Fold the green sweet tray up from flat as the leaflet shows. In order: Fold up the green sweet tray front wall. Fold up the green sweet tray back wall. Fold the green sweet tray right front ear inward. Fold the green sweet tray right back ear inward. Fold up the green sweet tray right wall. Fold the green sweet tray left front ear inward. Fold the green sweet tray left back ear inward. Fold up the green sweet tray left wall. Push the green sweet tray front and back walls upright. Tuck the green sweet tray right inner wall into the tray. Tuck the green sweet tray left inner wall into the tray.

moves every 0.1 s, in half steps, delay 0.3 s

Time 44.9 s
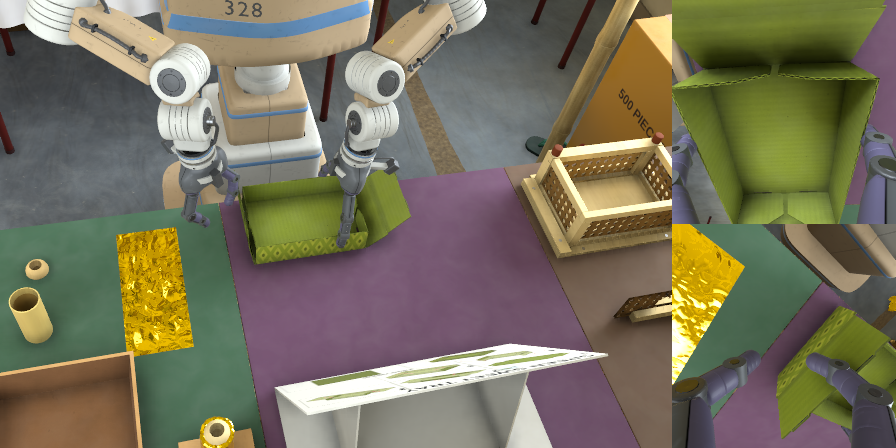C552 R478755450517598504567485573041t500471646i500528646e422672476 L528766463483598497524501403126t500573646i500418641e569678510

R529534511507538500500
R520540510506538502500i500503501
R508536506502530507500i500504501
R501526506498520509500
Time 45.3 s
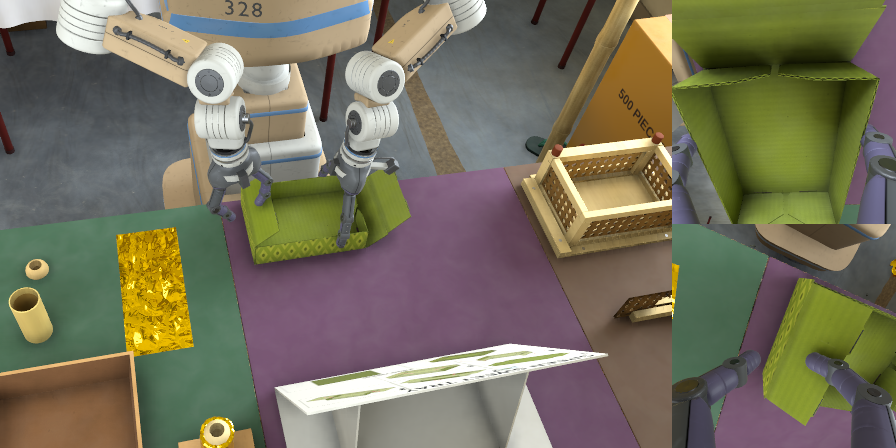C552 R489758454516599505584484551040t500471646i500527646e431675475 L528766463483598497524501403126t500573646i500418641e569678510

R496522505499518512500
R495522504498516513500
R494526501495510524500e561504512
R494528501493504530500e582500523
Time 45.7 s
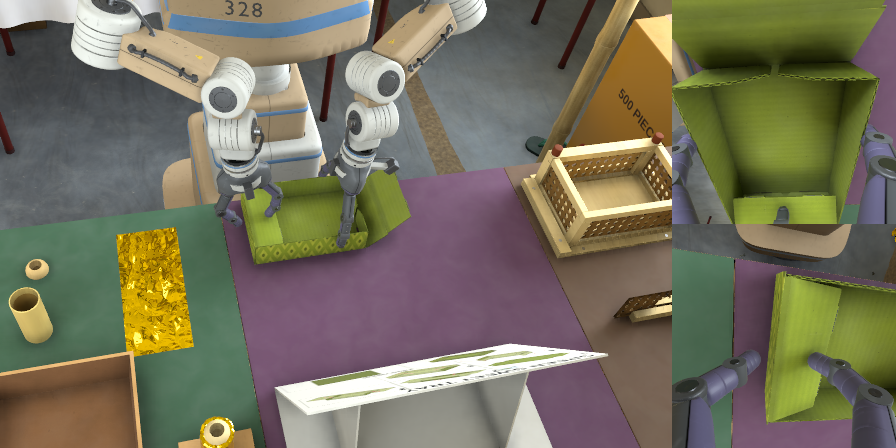C552 R492765455514599504594486531043t500471646i500530647e435681475 L529766463483598497524501403126t500573647i500418641e569678510

R496518502493500522500i500499500
R496506502
Ri500498499 L500500503498500499500
Ri500497499 Lt500492502i500516506
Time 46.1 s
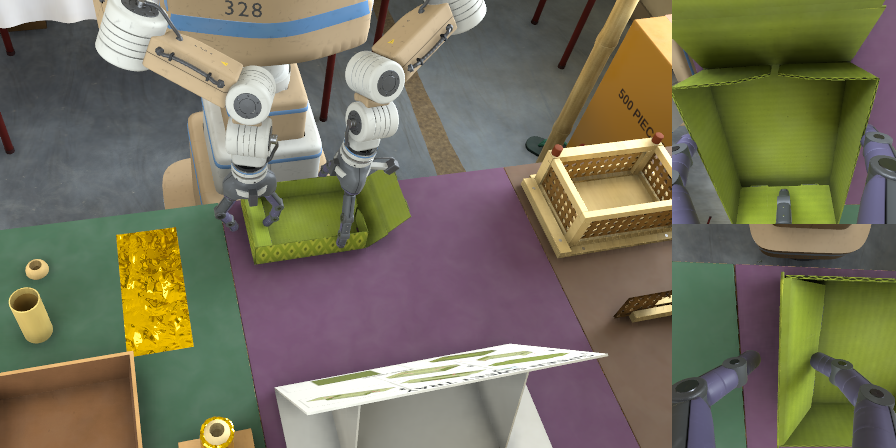C552 R491771455499600501597501524044t500471646i500532647e446682477 L529766463483598497524501403126t500573646i500418641e569678510

hold
Ri500496499
Ri500496500
R499498502499500502500t500504500i500499500
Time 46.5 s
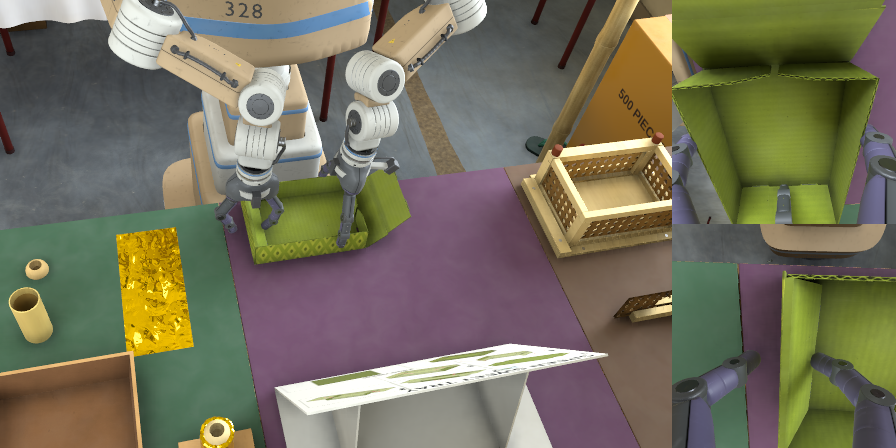C552 R490772454495600499597505524044t500471646i500531647e449682478 L529766463483598496524501403126t500573646i500418641e569678510

R500498503i500501500
R500498503499500502500t500504500
R502498504500500503500t500504500
Rt500504500
R502498504498500503500t500504500
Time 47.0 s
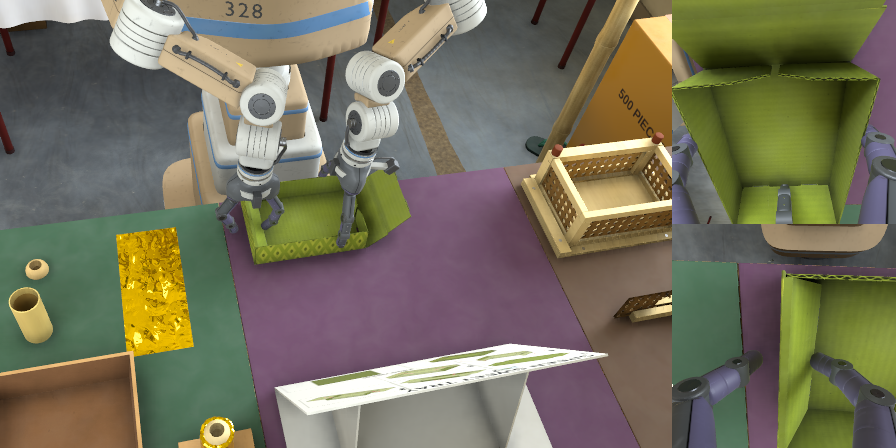C552 R490772454495600499597506524041t500474646i500531647e449682478 L529766463483598497524501403126t500573646i500418641e569678510

R500498503t500504500
R502498504500500503500t500504500
R500498503500500503500t500504500
R500498503499500504500t500504500
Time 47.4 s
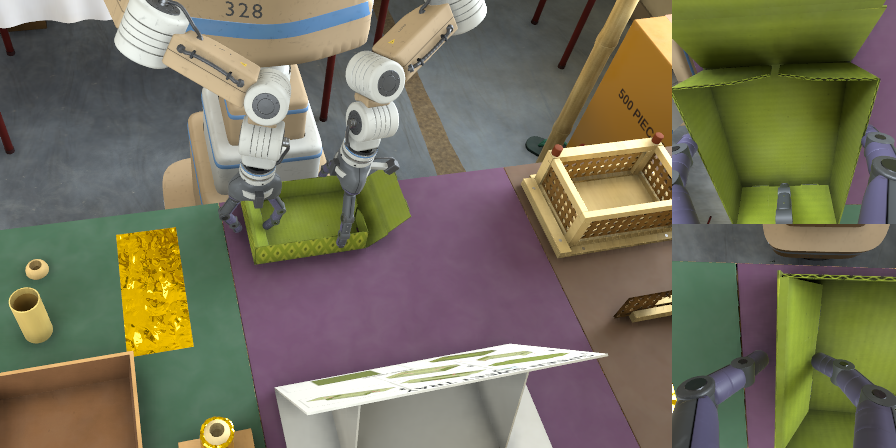C552 R491772455493600499597507524037t500479646i500532647e451682479 L528766463483598497524501403126t500573646i500418641e569678510

R500498503498500506500t500504500
Rt500504500
R498498503501500496500t500504500
R492500501504500481500t500499500i500499500e445498477
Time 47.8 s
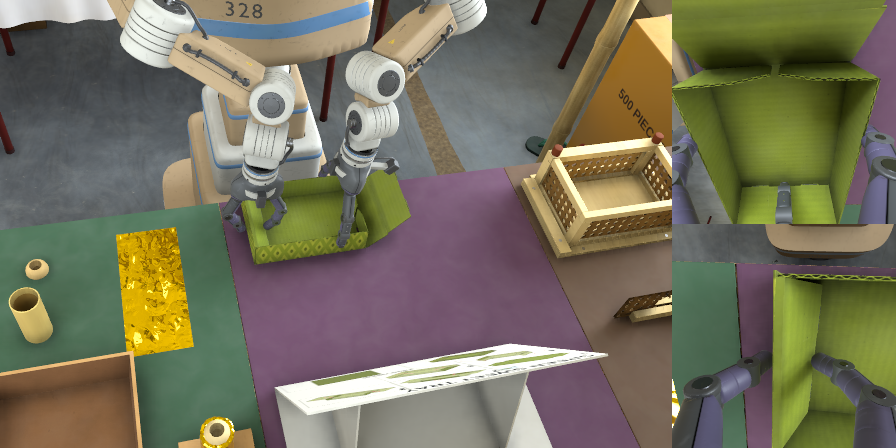C552 R491772455491600498597509524032t500484646i500532647e453682480 L528766463483598497524501403126t500573646i500418641e569678510

R487500501506500468500t500511495i500480495
R486500499508500462500t500519490i500467489
R486502499510500463500t500513493i500476492
R490500500509500464500t500514494i500481494
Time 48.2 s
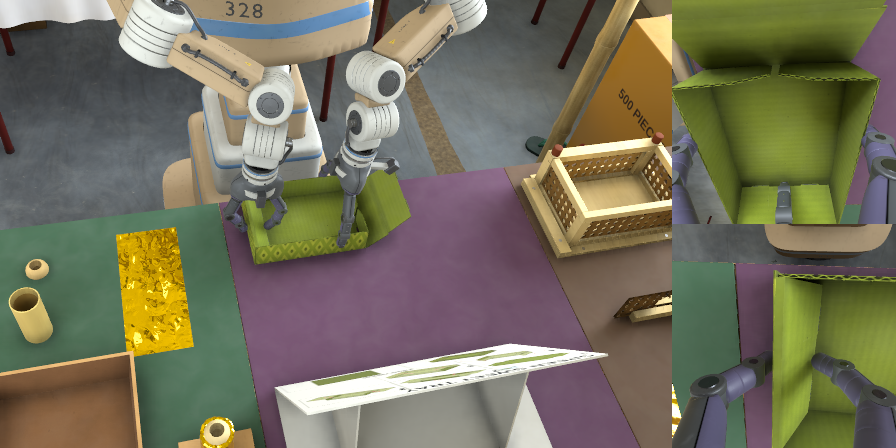C552 R491772455495600499597505524030t500487646i500533647e450682478 L529766463483598497524501403126t500573646i500418641e569678510

R492498501507500473500t500514494i500480493
R494496501503500485500i500477492 L500500503
Rt500513494i500473489
Rt500514494i500471488
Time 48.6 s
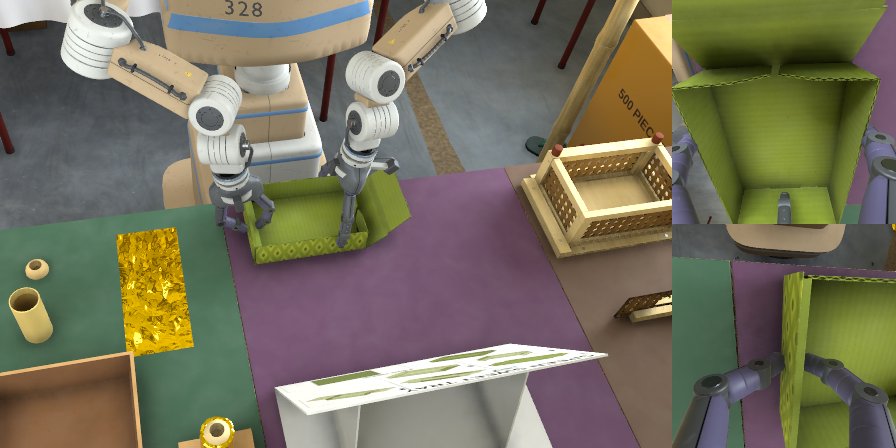C552 R489773454520598505595479524011t500495642i500522645e429685473 L529766463483598497524501403126t500573646i500418641e569678510

Rt500515493i500470487
Rt500517491i500471486
Rt500518490i500474487
R502496504501500498500t500519490i500473487
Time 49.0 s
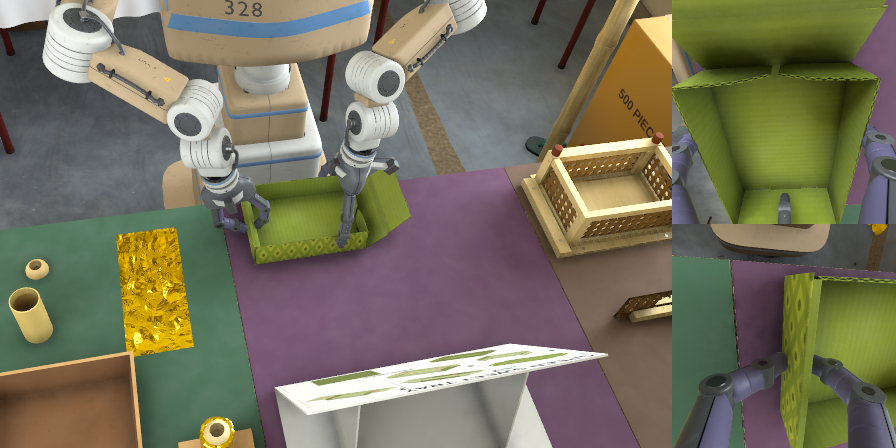C552 R489773454526596507593473523008t500497643i500521646e424686473 L529766463483598497524501403126t500573646i500418641e569678510

R500496503501500496500t500519489i500472485
R500496503502500491500t500519488i500470484
R500496503503500490500t500520488i500469483
R500496503503500490500t500520487i500468482
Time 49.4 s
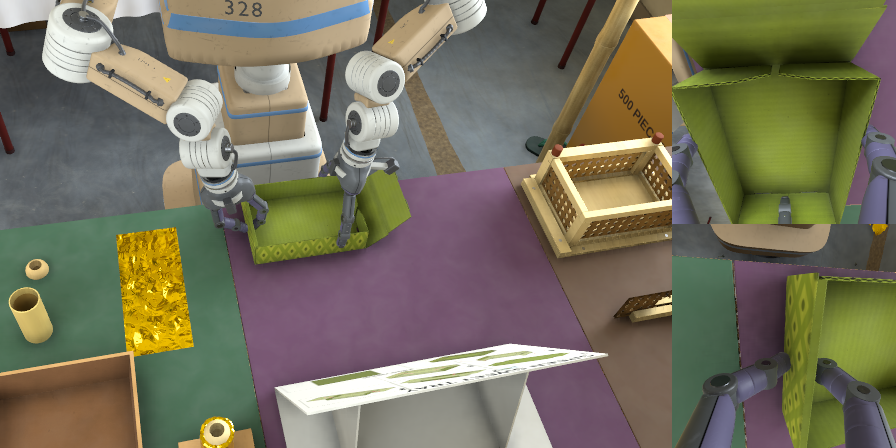C552 R488773454526596507593473523000t500499643i500516645e424686473 L529766463483599497524501403126t500573646i500418641e569678510

Rt500521487i500467481
Rt500521486i500465480
Rt500522486i500464479
Rt500522485i500463478
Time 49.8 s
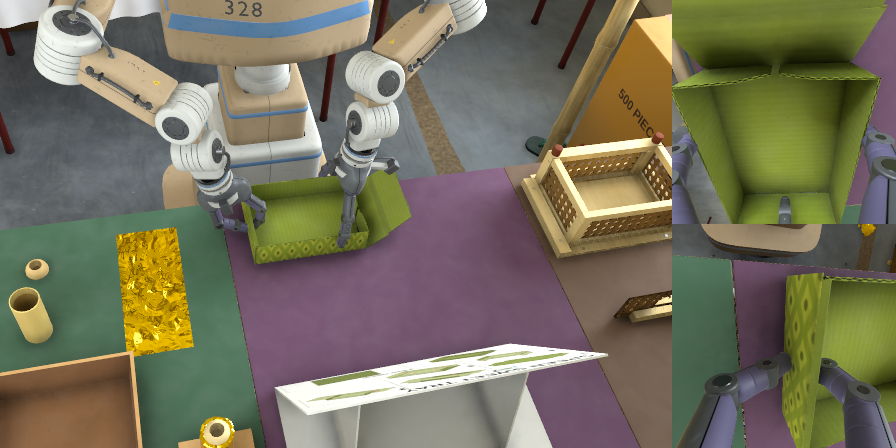C552 R488773454532594508592467523000t500500643i500517645e420688473 L529766463483599497524501403126t500573646i500418641e569678510

R500494503499500502500t500516490i500472486
R503490502496500512500t500505497i500491497
R505488504493500522500t500499500i500501500
R508484503494500528500t500497500i500503500e574470504
R506480505494500525500t500494500i500505500e572470510
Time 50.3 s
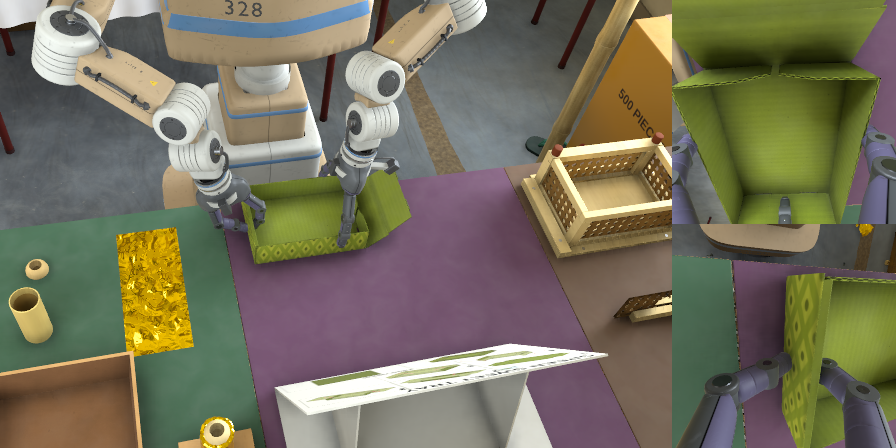C552 R488773454532595508592467523000t500500643i500517645e420688473 L529766463483599497524501403126t500573646i500418641e569678510

R505462504495500516500t500478501i500514501e545466510
R502446504t500474501i500509501e520466510
R492438501t500484501i500503500e501466508
R481450499t500496501i500498500e492470507 L499500502
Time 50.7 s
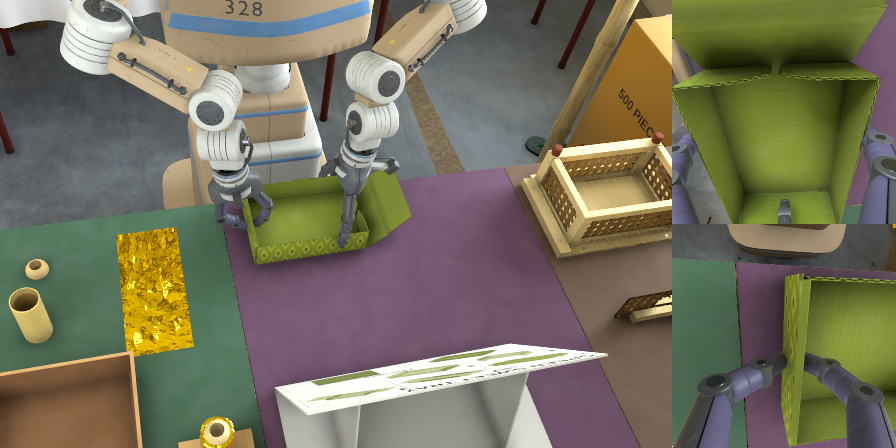C552 R489770454517599505596483524009t500495644i500520646e431682474 L529766463483599497524501403126t500573646i500418641e569678510

R478476496e486488502
R480502497
R488520499
R496524502
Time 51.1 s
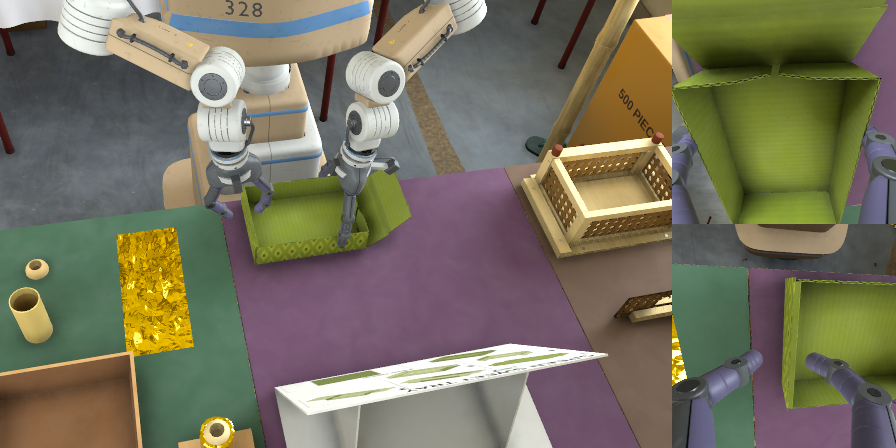C552 R487759454514599503596486524038t500473646i500527646e431675475 L529766463483598497524501403126t500573646i500418641e569678510

R500514503
hold
R498504503i500500501
hold
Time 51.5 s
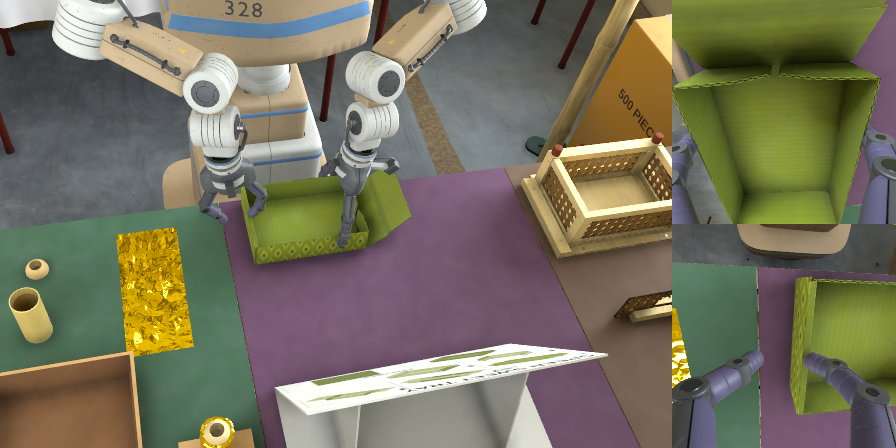C552 R485763453514599504596486524036t500473646i500526646e429677475 L529766463483598497524501403126t500573646i500418641e569678510

R498498503t500497500i500504501 Lt500494502i500510505
R499478502 L499498502t500498501i500503502
R506460505499500502500i500505501 Lt500501499i500499499
R539464514495500504500i500502501 L499496504t500504498i500498498
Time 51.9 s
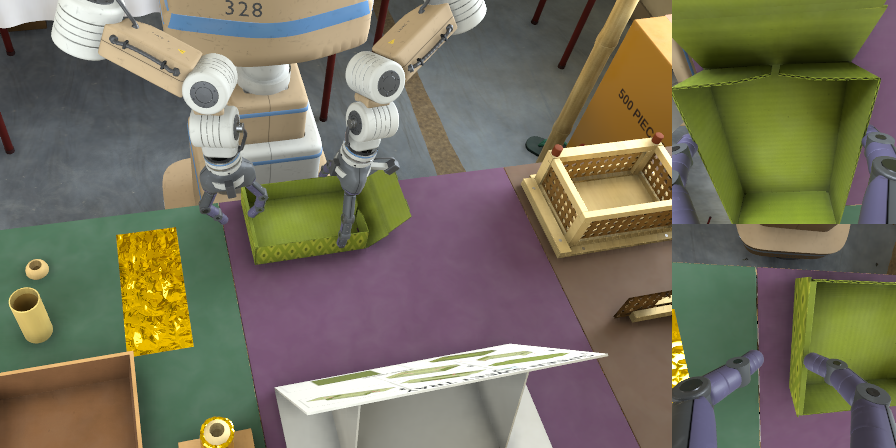C552 R485763453514599504596485524036t500473646i500526646e429677475 L529766463483598497524501403126t500573646i500418641e569678510

R569480524490502507500 L500492503t500507496i500495496
R587494527487502508500i500499500 L505482504t500514492i500492495
R584504524487500508500 L506472505t500511494i500496498
R569528521485500507500 L508468506i500500501
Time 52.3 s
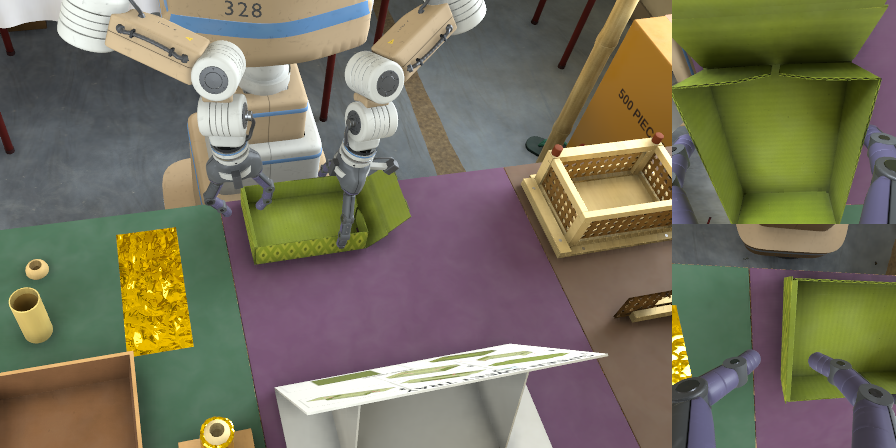C552 R490757454513599502596487524043t500471646i500530647e431674476 L528766463483599496524500403126t500576644i500416640e569678510

R547552517485500507500 L506468505
R523566509486502505500e543534509 L506470505
R506566505486502505500e531536505 L505468504
R499552504 L506468505
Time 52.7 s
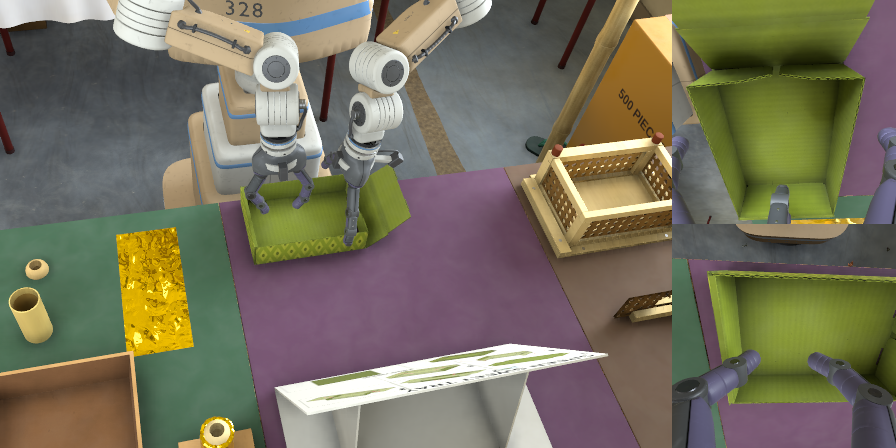C552 R505761458507599492597496524043t500471646i500529647e450675480 L530761463483598496524500403126t500588638i500411637e570675511

R498534503 L505472506
R499514502 L502482504
L500492503
hold
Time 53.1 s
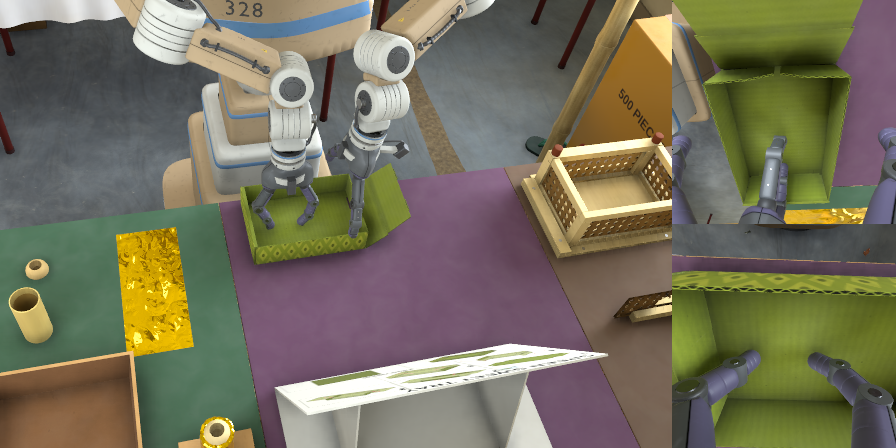C552 R507773459503599485597500524042t500471646i500529647e457682481 L531755463483598496524500403126t500589638i500412638e572671512

hold
L521492505502494501500t500490506i500509506
L543486509503486502500t500486508i500514508
L556482511503482502500t500487507i500514507
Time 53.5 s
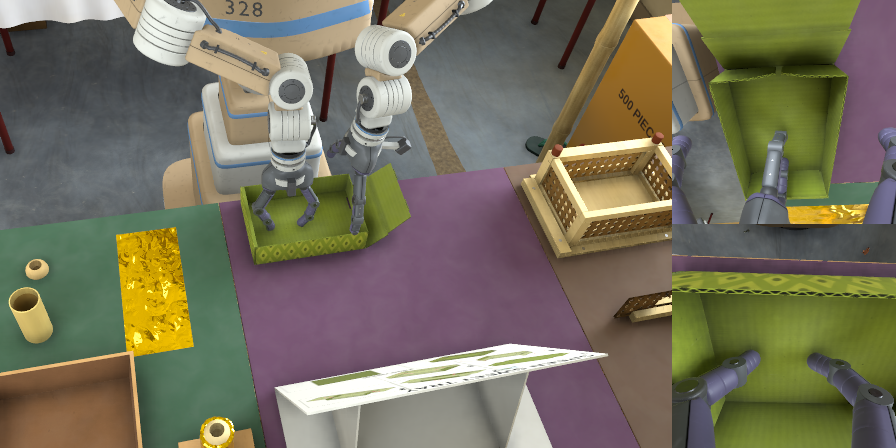C552 R508774459504599485597500524042t500470646i500529646e457683481 L532753464483598496524500403126t500589638i500412638e572670513

L556482511503480502500t500491503i500513504
Ri500501501 L553482512503480502500t500494501i500510502
L552486513503482502500t500496500i500513500
L554490515505482504500t500496500i500512500
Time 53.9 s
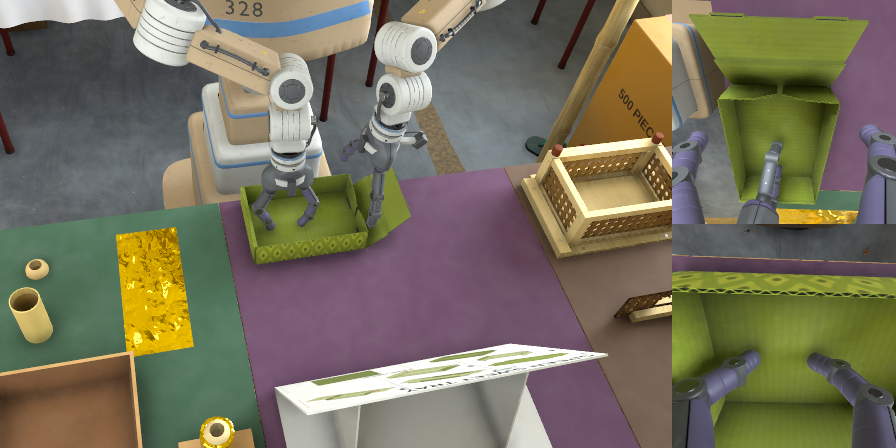C552 R508774459504599485597500524042t500470646i500529646e457683481 L540751465482598496533502406126t500575645i500425646e578669515

L555494516505482504500t500491500i500511500
L555496516503480502500t500490500i500512500
L554498517503482502500t500491500i500512500
R496506502 L553502516503482502500t500493500i500512500
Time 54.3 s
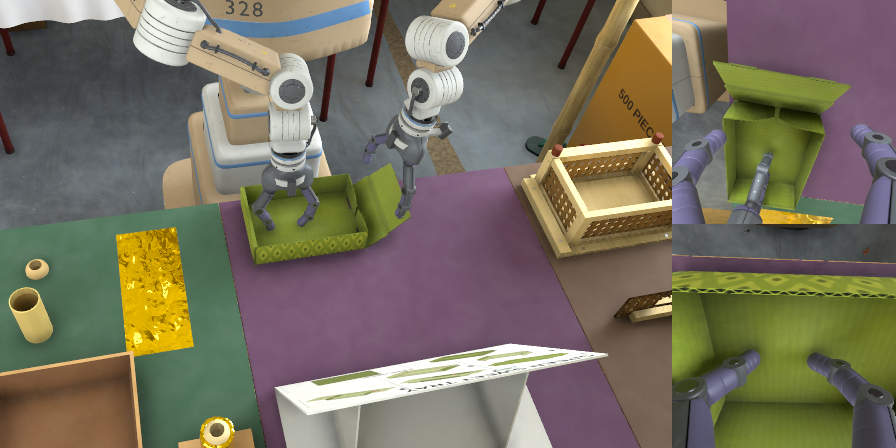C552 R508774459504599485597500524042t500470646i500529646e457683481 L551749467480598496545505411110t500567646i500441647e588668518

L551508515503482502500t500493500i500512500e531504518
L545520516503482502500t500492500i500512500
L538530513503482502500t500491500i500512500
Rt500501501i500502502 L523542509504480501500t500491500i500510500
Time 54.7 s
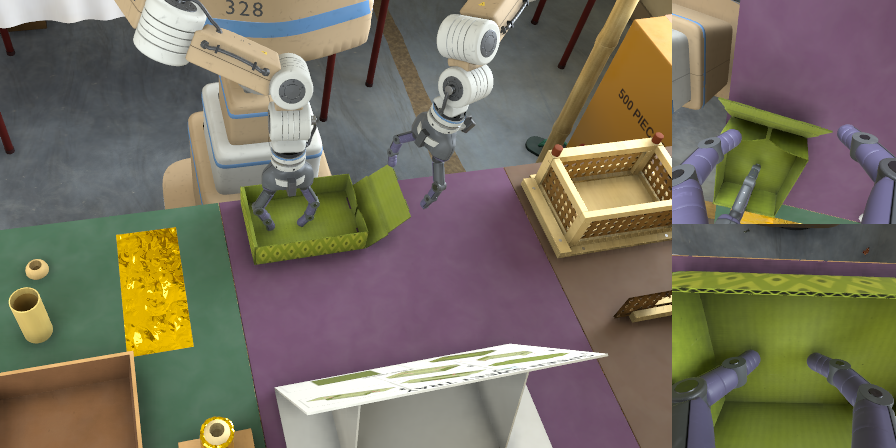C552 R508774459504599485597500524042t500470646i500529646e457683481 L563750470478598495557508418084t500555646i500455647e598669523

L509546504503480502500t500491500i500505500
L502550504503482502500t500491500i500504500
L496544502503480502500t500489500
Ri500502501 L474506495506474499500t500499500
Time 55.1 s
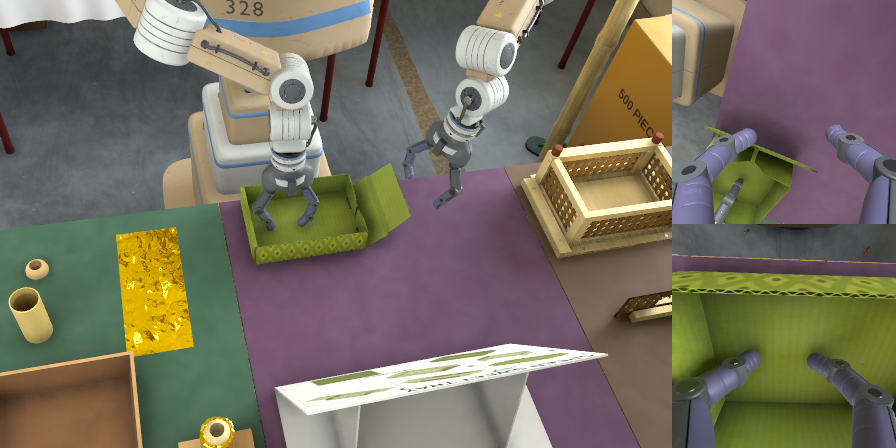C552 R508774459504599485597500524042t500470646i500528646e457683481 L570756472478597495566511425062t500546646i500467647e604673526

L450466490509466494500t500497499i500507498
L441456489510464493500t500495500i500501500
L444468491510462493500t500495500i500499500
Ri500502501 L438474489508462496500t500499500
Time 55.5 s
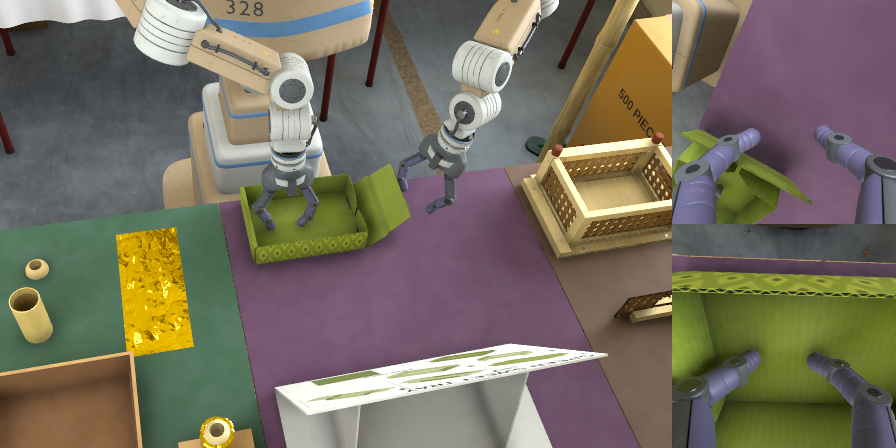C552 R508774459504599485597500524042t500471647i500528647e457682481 L567762472478597495578515439048t500536646i500471647e604679525

L426474486507462498500t500498500
Rt500500499 L425484484507462500500
L434498489506462502500
L449516492506462502500i500499500
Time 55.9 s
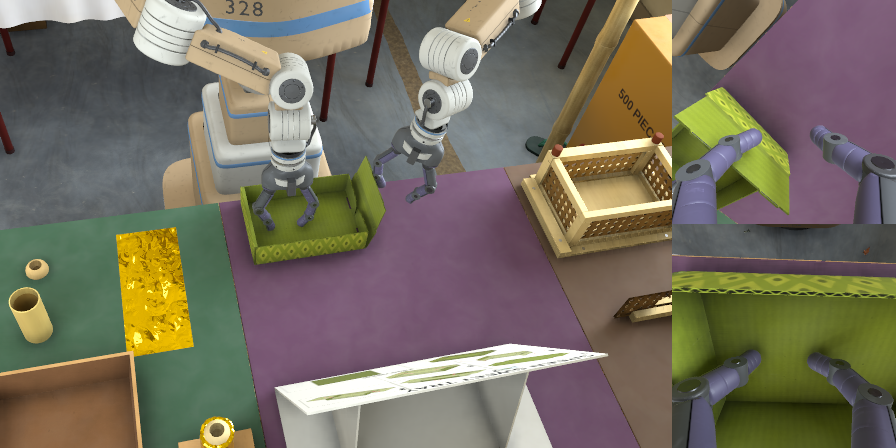C552 R507774459504599485597500524042t500471647i500529647e457682481 L555756469483598496592514463043t500532646i500472646e595675519

L458526494506460502500
L471536496506462502500i500497501
Ri500503501 L478540499506464502500e485526489
L489534502505470496500i500496501e482512491
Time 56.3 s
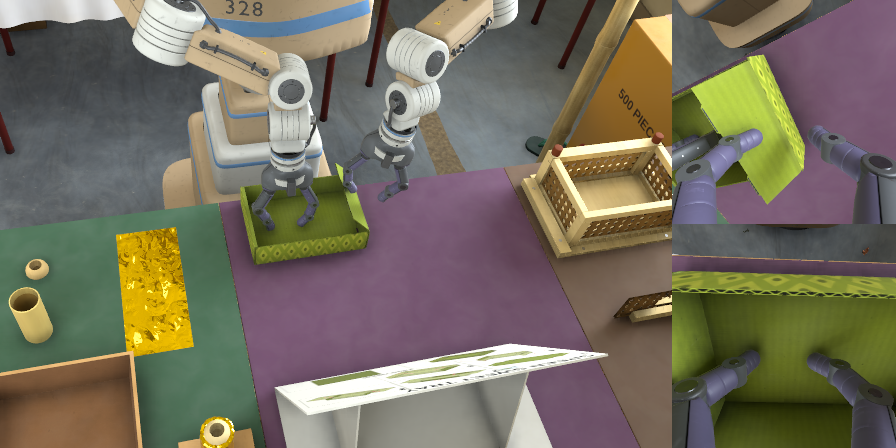C552 R508774459504599485597499524042t500470646i500529646e457683481 L543757467483599496598516491040t500530646i500473646e584677514

Rt500500501 L498526503504478491500i500496501e476502492
L502520504504482488500
L501522506505484486500
L504528505507490478500e442510485
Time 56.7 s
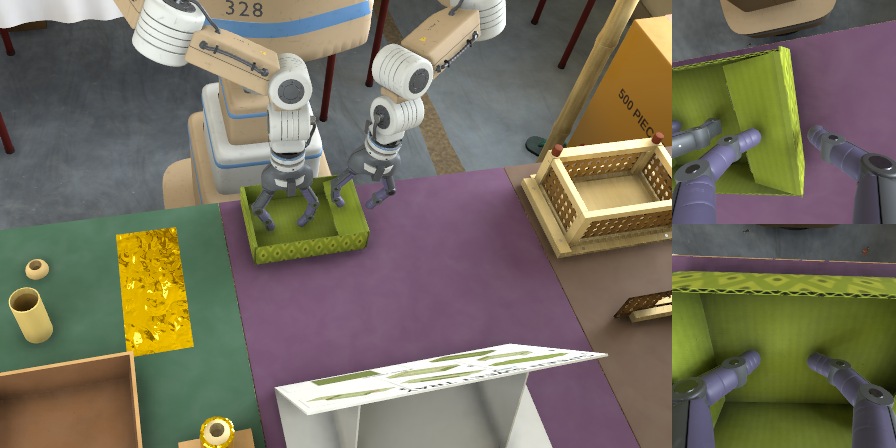C552 R507774459504599485597499524042t500471645i500529646e456683481 L539764466485599497598515515042t500530646i500471646e580682511

Ri500502502 L506530505507496470500i500501500e418502487
L503520502505500476500
L502506501i500502500
Li500503500
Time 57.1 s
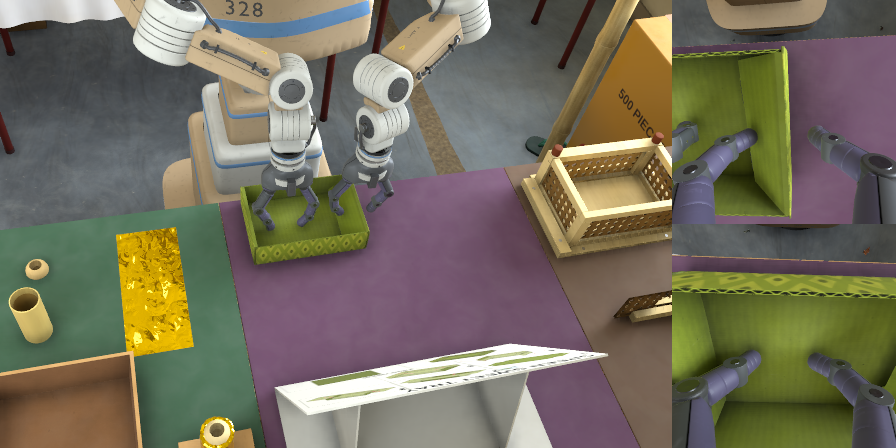C552 R507774459504599485597500524042t500471646i500529646e457683481 L540769467495600499597505524045t500530646i500468647e573683509

Rt500498500
Li500504500
Lt500495500i500501500
Ri500503501 L499498502
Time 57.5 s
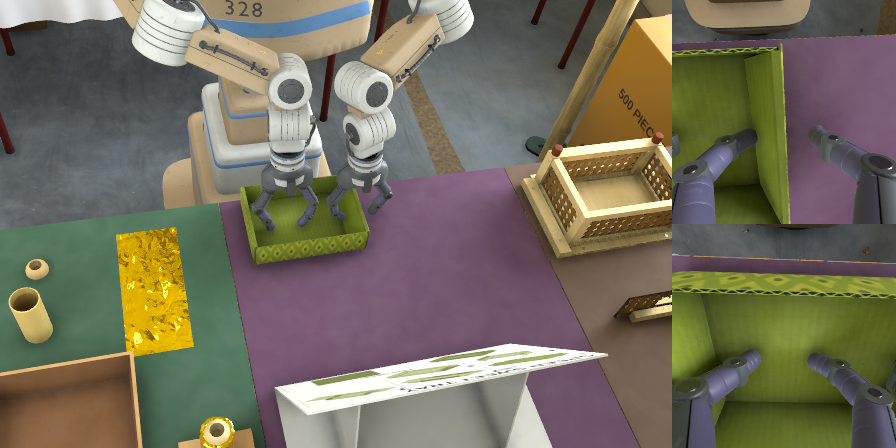C552 R507774459504599485597500524042t500471646i500529647e457683481 L541772467505600502597495524044t500530646i500469647e565682508

L499498502500500497500t500495500
Rt500499501 L496498502t500495500
L496498502500500497500t500495500
Lt500495500
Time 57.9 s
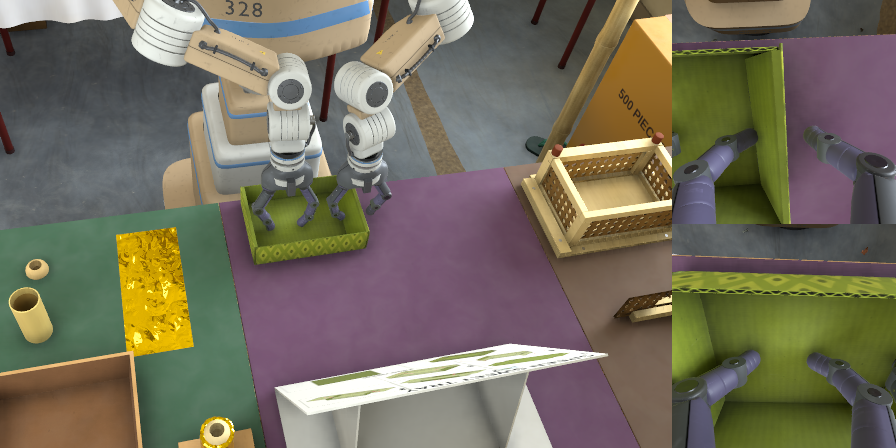C552 R507774459505599485597499524042t500470646i500529647e456683481 L541772467505600502597495524040t500525646i500469647e565682508

L499498502501500498500t500495500
L497498500502500497500t500495500
L496498502501500496500t500495500
Lt500495500
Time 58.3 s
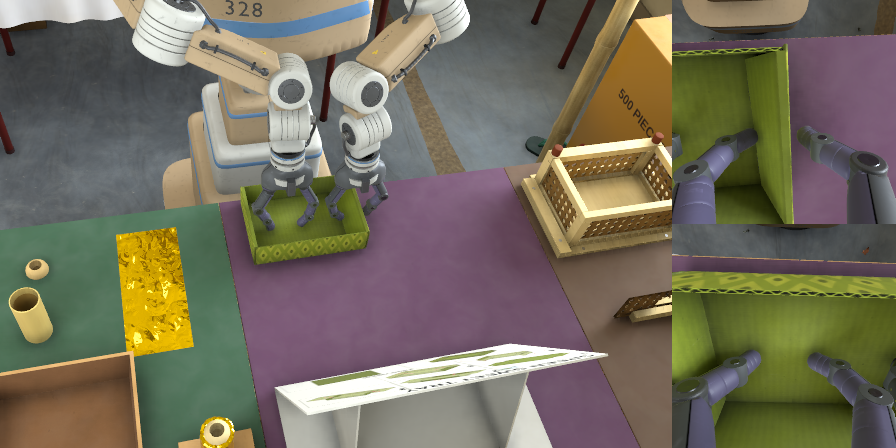C552 R507774459504599485597500524042t500471646i500529647e457683481 L541772467507600502597493524034t500519646i500469647e563683508

L499498504501500496500t500495500
L499498502502500494500t500495500
L499500502501500498500t500494497i500513497
L504500505497500515500t500483490i500531489
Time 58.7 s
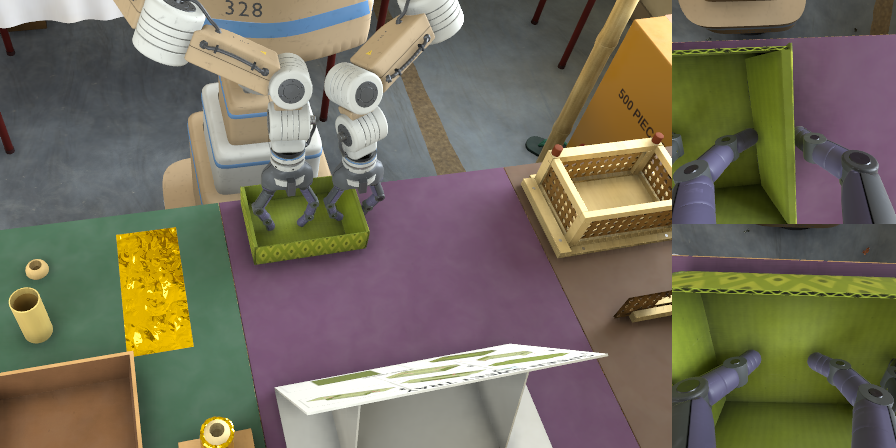C552 R507774459504599485597500524042t500471646i500529647e457683481 L540772467509600502597491524027t500513646i500469647e561683508

Rt500498500 L508502506493500530500t500472482i500544478
L511500505490500537500t500471481i500536481
L509498504490500537500t500471482i500535481
L506496505491500536500t500474484i500529484
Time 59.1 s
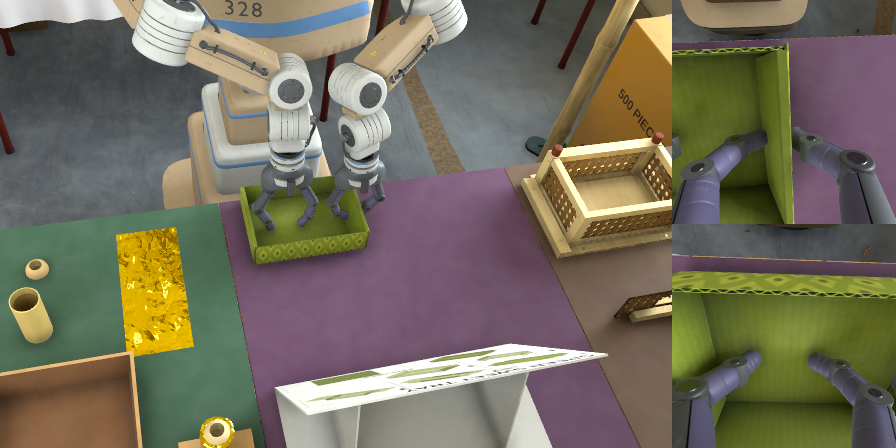C552 R507774459504599485597500524042t500471646i500529647e457683481 L541772467504600501597496524012t500509644i500480644e562683508

L506496505492500531500t500475485i500530484
Ri500504502 L503496502495500521500i500532482
Lt500478485i500534480
Ri500505502
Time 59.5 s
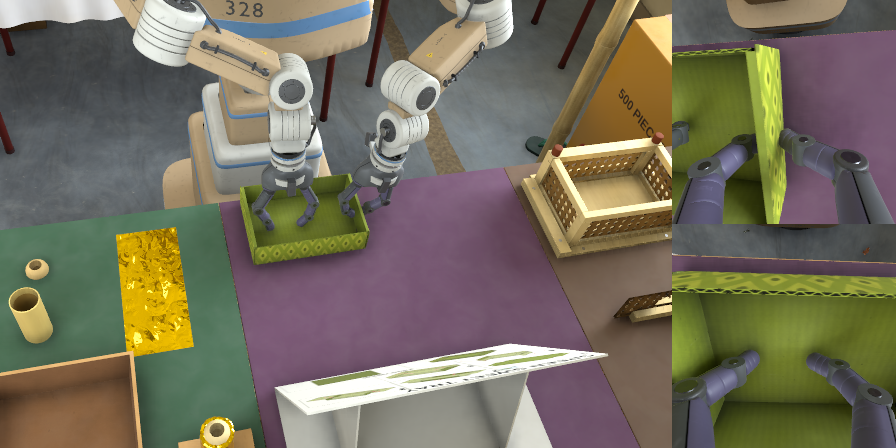C552 R507774459504599485597500524042t500470646i500528646e457683481 L542773467479598495595521524000t500501642i500485643e584686512

Rt500500501
L498492503502500497500t500484490i500526487
L496486502505500484500t500495497i500508497
Ri500505501 L494474501506500475500t500501500i500499500
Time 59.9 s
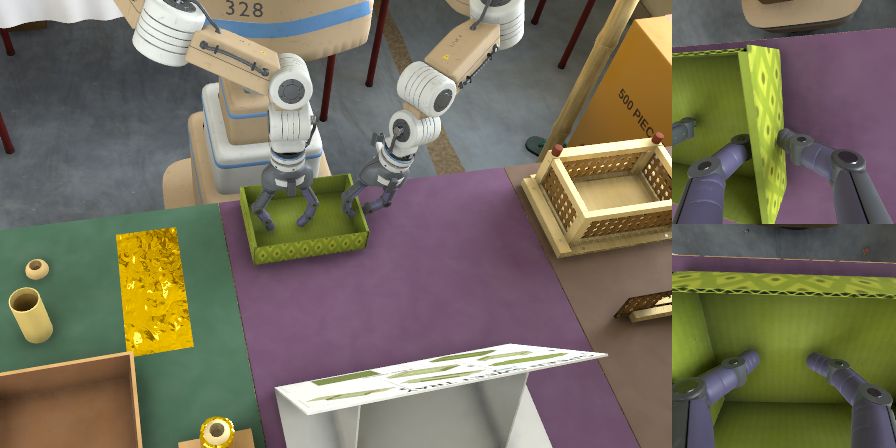C552 R507774459504599485597500524042t500470646i500528646e456683481 L543773467473596493593528523000t500501642i500484644e591688515

L493454500503500480500t500503500i500497500
Ri500506501 L496440502502500491500t500506500i500495500
Rt500499500 L506438505t500521501i500487501
L518450506t500524502i500491502
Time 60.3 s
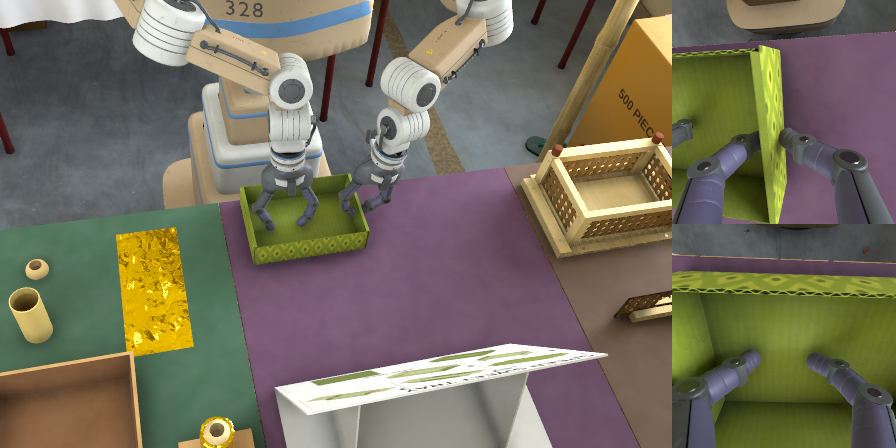C552 R507774459504599485597500524042t500471646i500529647e456683481 L542770467484599496596516524004t500504643i500483645e584684512

L524474508t500515502i500497501
Ri500505502 L521502508t500504501e515496506
L512520507
L503524502
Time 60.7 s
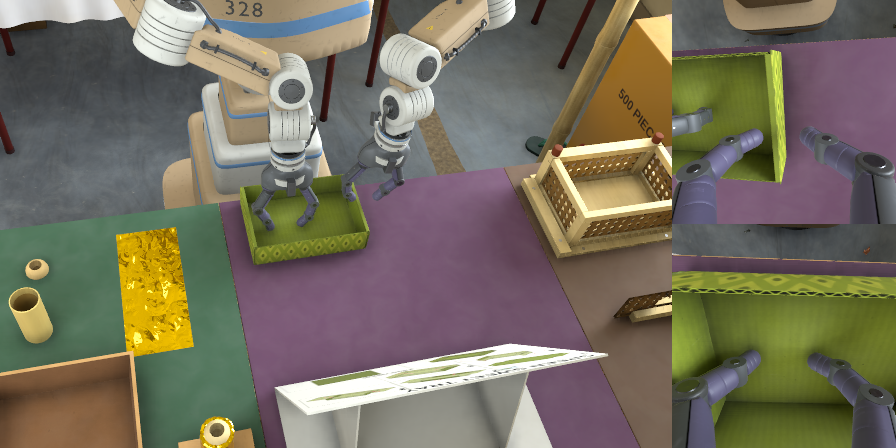C552 R507774459504599485597500524042t500471646i500529646e457683481 L544759468486599497596514524036t500525645i500473646e583677513

L499516502
Li500500501
Li500499502
hold
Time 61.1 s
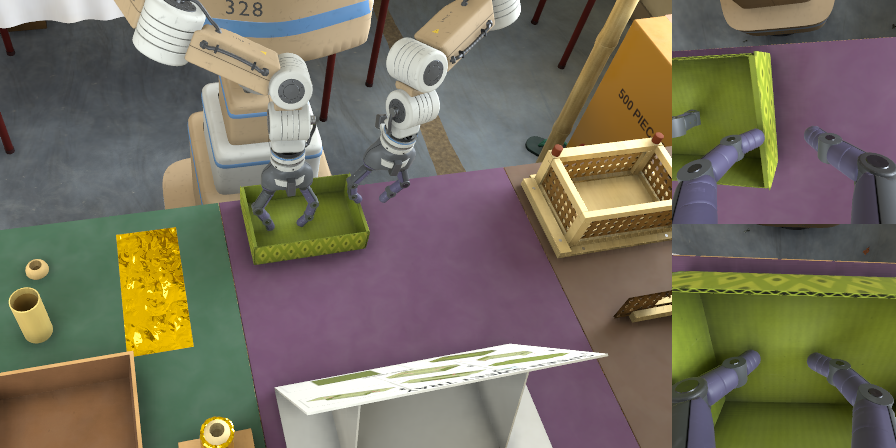C552 R507774459504599485597500524042t500470646i500529646e457683481 L546762468486599497596515524035t500526646i500475645e585678514

R499496502t500492500i500513501 L502502501t500509500i500489502
R499458502t500477500i500528500 L502476501t500520500i500474502
R498416503t500477499i500532498 L502446507t500522500i500467500
R488388509t500488499i500514498e483426513 L509416524i500483499e508442523
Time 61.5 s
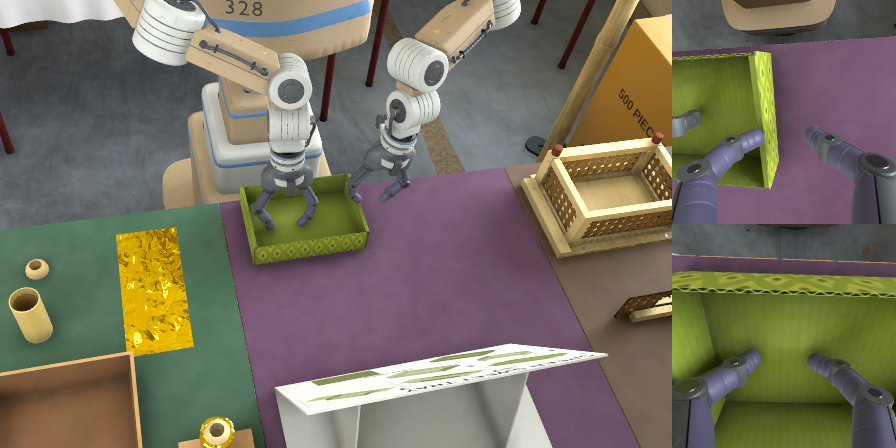C552 R507774459504599485597500524042t500470646i500529647e457683481 L546762468485599497596515523036t500527646i500474645e586678514

R475384514t500498500i500499499e473414517 L521408545i500497499e526430539
R448400524i500493500e447418511 L528418563e539432551
R422422532i500495501e422426508 L532434575e550444557
R403444541t500501500e406442503 L532450588
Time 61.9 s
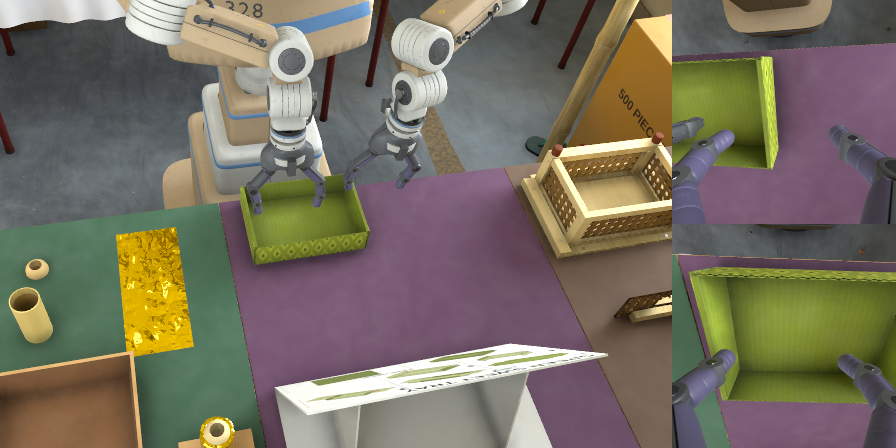C552 R506757459504599485597500524092t500448646i500556646e454674482 L548751471486599497596514524086t500549646i500447646e587672517

R395456545e399458503 L530460591
R395462545e398466507 L525470581
R396462543e402460522 L518478563e531486542
R411468536e418466527 L508488536
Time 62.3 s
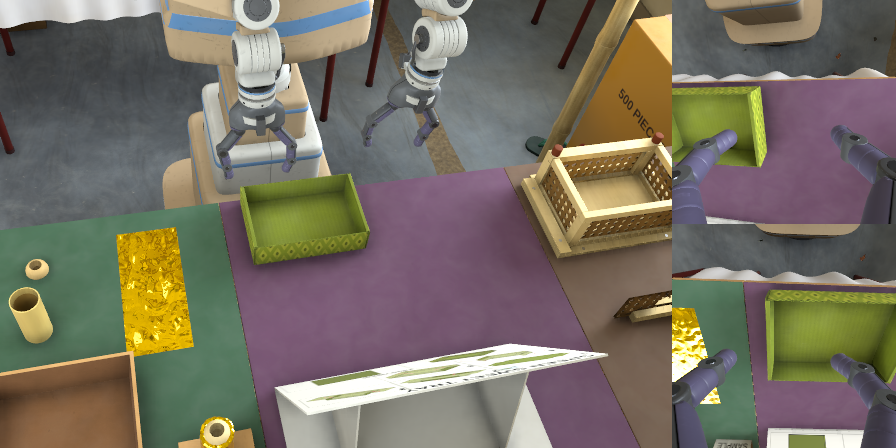C552 R491742466504599484597500524085t500449646i500550647e439658484 L555738486486599496596514524084t500550646i500449646e598659529

R430476531
R463486517
hold
L500498503
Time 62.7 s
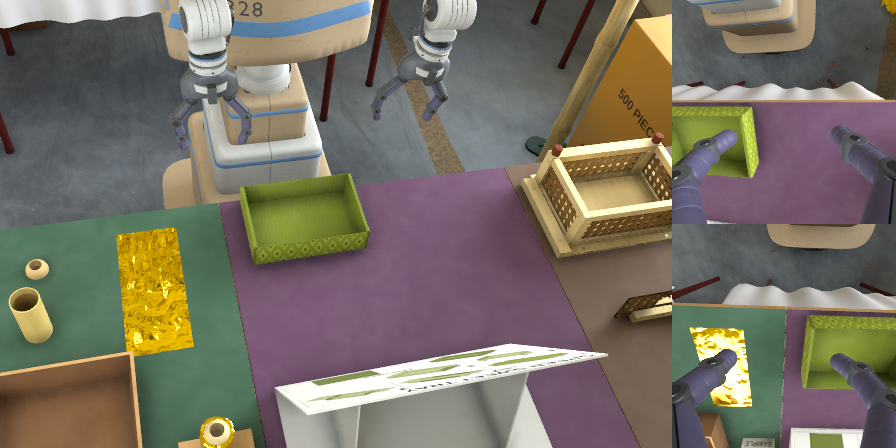C552 R471735474504599484597500524084t500450646i500550647e419650488 L558735497486599496596514524084t500550646i500449646e605656538

hold
hold
L499498502
R497500500
